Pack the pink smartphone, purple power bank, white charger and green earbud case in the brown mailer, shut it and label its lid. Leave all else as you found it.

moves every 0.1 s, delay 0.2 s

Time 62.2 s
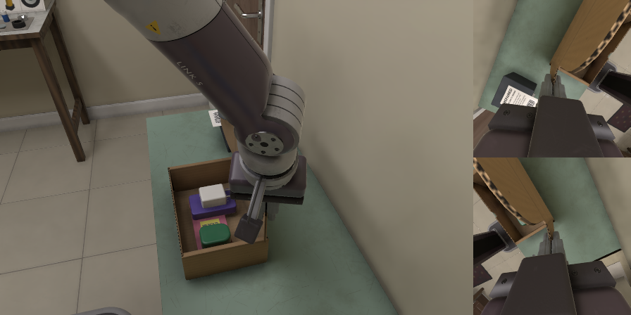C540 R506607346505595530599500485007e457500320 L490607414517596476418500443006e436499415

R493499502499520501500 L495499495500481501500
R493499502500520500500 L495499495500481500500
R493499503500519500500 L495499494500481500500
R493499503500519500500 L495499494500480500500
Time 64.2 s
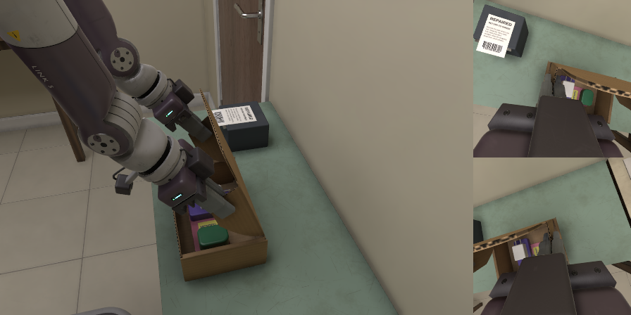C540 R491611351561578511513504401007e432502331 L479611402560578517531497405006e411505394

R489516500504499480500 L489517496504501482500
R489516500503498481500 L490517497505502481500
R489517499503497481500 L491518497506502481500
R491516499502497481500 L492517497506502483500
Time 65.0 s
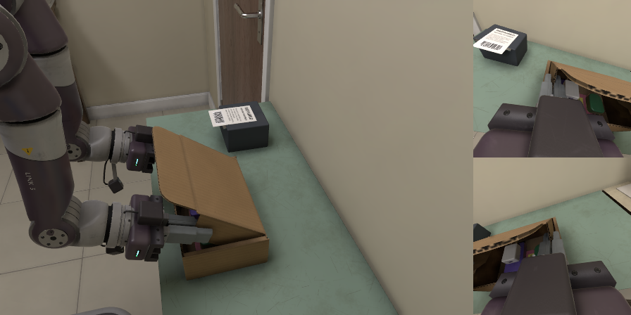C540 R483623349592535518517507402007e430534339 L471623401590535524528494404006e415534387

hold
hold
L500501498500501501515
hold
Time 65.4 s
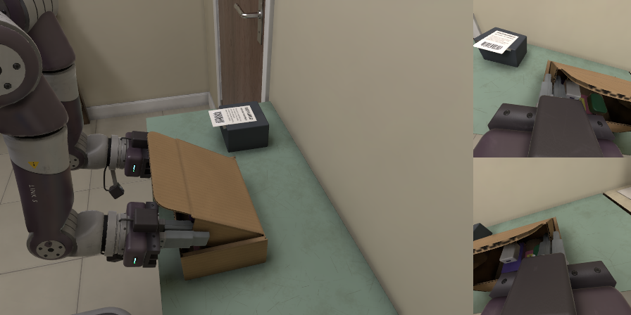C540 R482625349593530520519507402007e431538341 L470624401592531524527494404006e418538386

hold
hold
L499500499
L493498498e502499496
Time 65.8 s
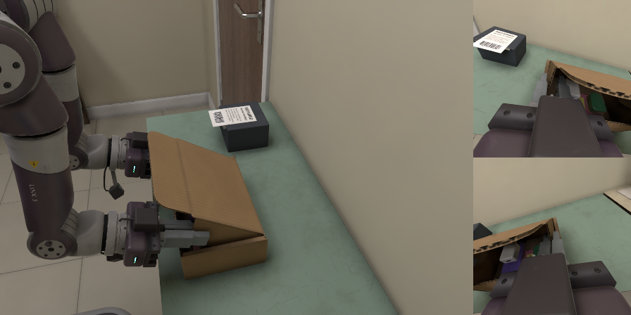C540 R482625349593531520519506402007e431538341 L470624400592531524527494404022e418538386

L486495497e503497493
L476491497498501501500
L471489500495503502500
L476491508490506504500
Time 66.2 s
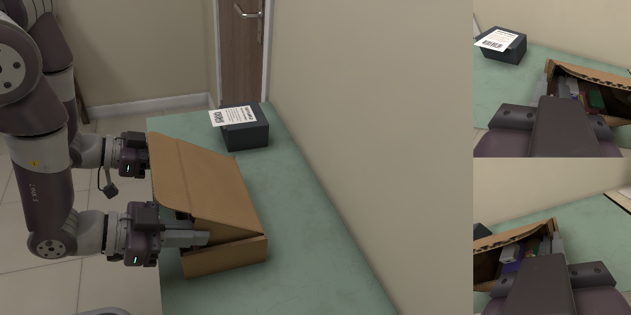C540 R482625349593531520519506402007e431538341 L467623400592532523526494404021e419537384

L487494516486508505500
L492494519483508506500
L491493517482508506508
L490490512483508507500
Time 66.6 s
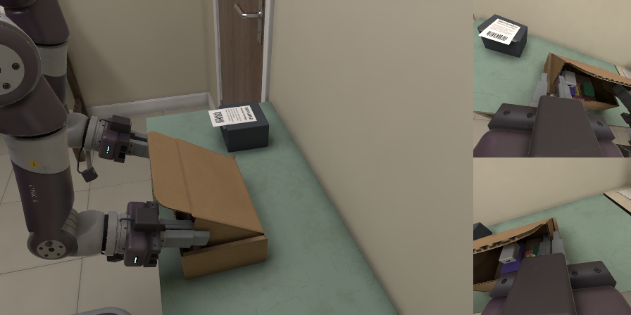C540 R482625349593531520519506402007e431538341 L459620403591540510519481404021e418530394

L490488507483508507500
L490486501483507508500
L489485497483507509500
L488483493483507510500
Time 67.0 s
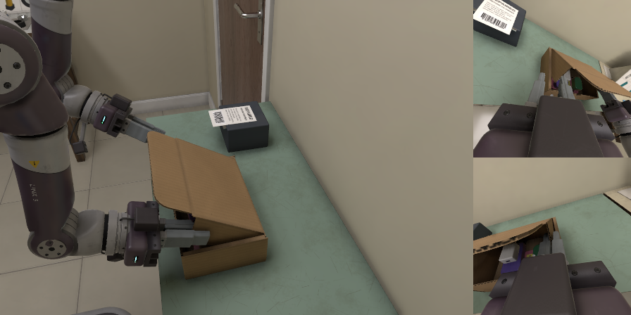C540 R482625349593531520519506402007e431538341 L455616407586549489513459410029e415521416

L488483490483506510500
L488483488483505510500
L490483487483505509500
L491483486482504509500
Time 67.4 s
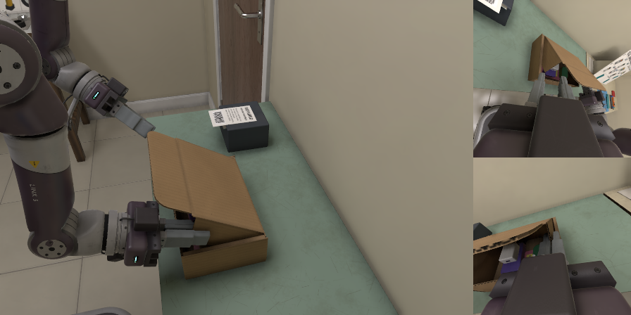C540 R482625349593531520519506402007e431538341 L450610404577556470513440421029e411510425

L493486485482502509500
L495488483481500509500
L498489480481499508500
L500491478482498508500
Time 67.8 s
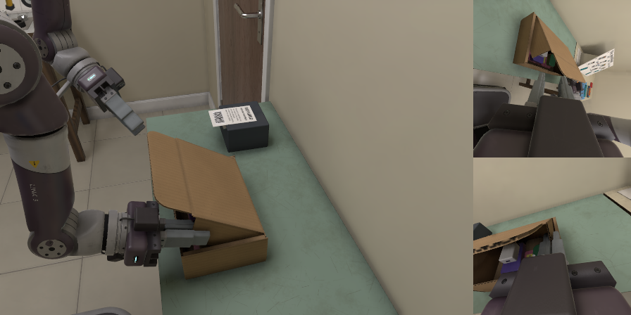C540 R482625349593531520519506402007e431538341 L447603398569556454520424438029e410502428

L502493477482497508500
L503494476482495508500
L504496476483494508500
L505496476483494507500
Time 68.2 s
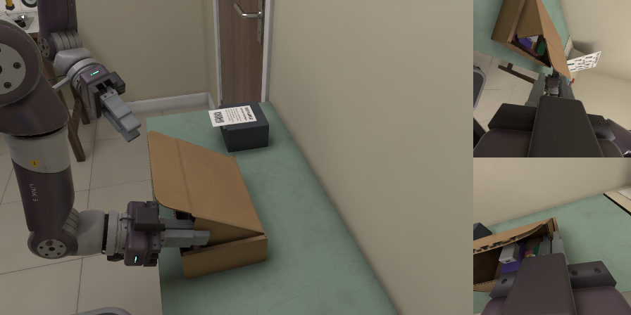C540 R482625349593531520519506402007e431538341 L447600389564550442532414460029e414502427

L505496476482494507500
L505496476482493508500
L505496476483493508500
L505496478484494507500
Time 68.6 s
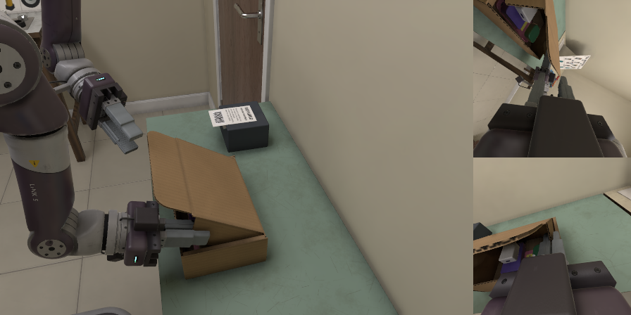C540 R482625349593531520519506402007e431538341 L450599380564543436545412486029e420505422

L504497480486495506500
L503497486489496504500
L502498491493497502500
Le512504498
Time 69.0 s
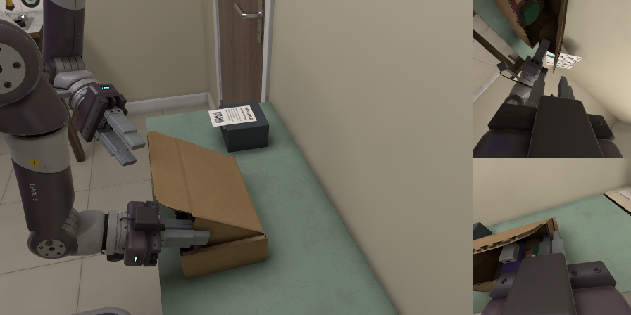C540 R482625349593531520519506402007e431538341 L452598372565536434554416506029e425509414

L499499498
L499499499500500500500
hold
hold
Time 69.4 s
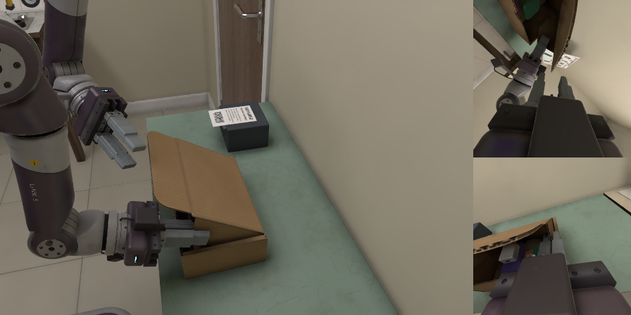C540 R482625349593531520519506402007e431538341 L452597369566534433555417513029e428511412

L502501499501499500500
L505503497502497501500
L511506495503495501500
L515508493505493501500
Re500501500 L517509492505492501500e509501469
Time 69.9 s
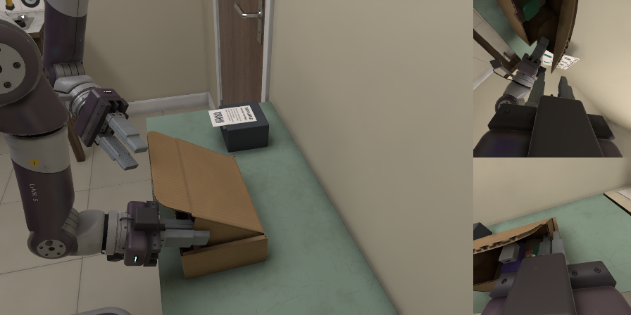C540 R482625349593531520519506402007e431538341 L454598369567535435555418513029e428511410

L517508492505491502500
L513507494504493502500
L508504497503495501500
L503502499
